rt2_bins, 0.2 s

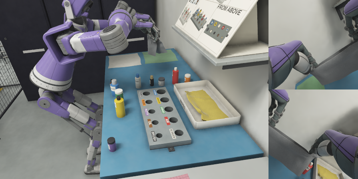R 515 -93 259, 34 1 -94, 94 2 34, 0, tips 9 63 118, 22 55 124, 4 75 124, -13 65 122. L 530 66 264, 33 -4 -94, -94 10 -34, 0, tips 7 -46 121, 19 -47 125, 4 -61 124, -12 -51 122. Base. Camera 326 -1164 597, 5 85 -52, 99 -11 -8

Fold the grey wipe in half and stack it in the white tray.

0 128 128 128 128 128 128 255 128 128 128 128 128 128 128 128 128 128 128 128 128 128 128 128 128 128 255 128 128 128 128 128 128 128 128 128 128 128 128 128 123 128
